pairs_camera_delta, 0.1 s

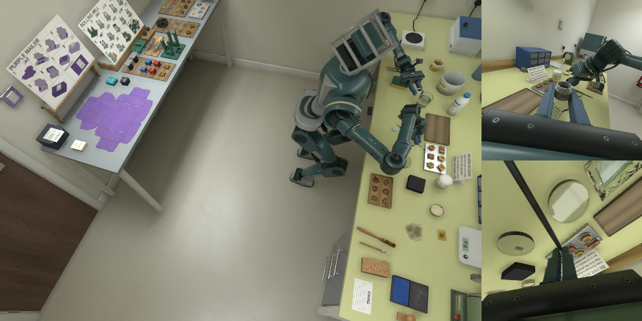R 905 -96 1448, 50 65 57, 74 -66 11, 5. L 923 -356 1475, 12 90 -42, -99 14 2, 24. Base. Camera 2184, -8 -47 -88

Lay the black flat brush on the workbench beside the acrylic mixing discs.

R: position x=-11 y=+1 z=+8 rotation rx=-8.2 ry=+0.2 rz=-4.4 grip=-4 | L: position x=+0 y=+0 z=+0 grip=-24 | base forward=+0 left=+0 turn_left=+0.0
